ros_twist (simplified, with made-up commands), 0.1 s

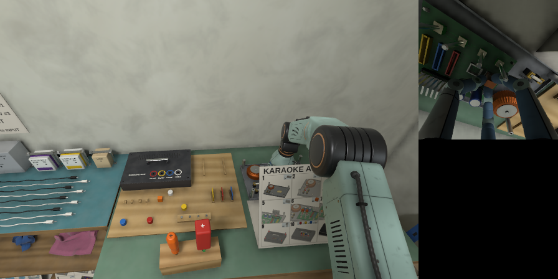R 623 -99 49, 2 3 -100, -10 99 3, 12, tips 0 -12 146, 13 8 147, -12 7 147. Base. Camera 55 208 762, 75 -1 -66, -2 -100 0

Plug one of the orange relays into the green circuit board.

twist: {linear: {x: 0.000, y: 0.000, z: 0.000}, angular: {x: 0.00, y: 0.00, z: 0.00}}
gripper: {position: 0.000}
thumb: {thumb_x: 0.000, thumb_y: -0.021, thumb_z: 0.005}
index: {index_x: 0.060, index_y: 0.016, index_z: 0.025}
middle: {middle_x: -0.060, middle_y: 0.020, middle_z: 0.025}
cmd_vel: {linear: {x: 0.000, y: 0.000}, angular: {z: 0.00}}
